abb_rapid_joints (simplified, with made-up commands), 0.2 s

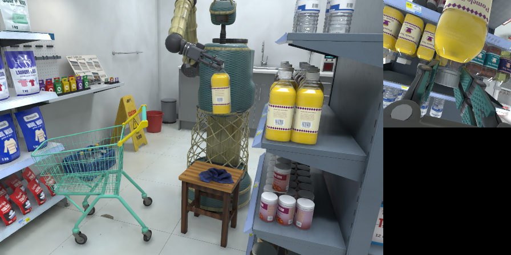R joints 148 -9 14 92 -104 72 57, 735 204 1112, -15 92 -37, -99 -16 -1, 40. Torso joints 489. Base. Camera 1943 591 1195, -88 -37 -29, -40 92 2
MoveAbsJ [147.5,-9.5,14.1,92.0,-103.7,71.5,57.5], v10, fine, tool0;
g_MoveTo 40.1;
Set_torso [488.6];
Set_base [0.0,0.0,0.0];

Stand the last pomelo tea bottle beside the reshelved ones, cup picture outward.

MoveAbsJ [146.6,-9.6,19.3,93.0,-95.7,68.0,55.2], v300, fine, tool0;
g_MoveTo 30.2;
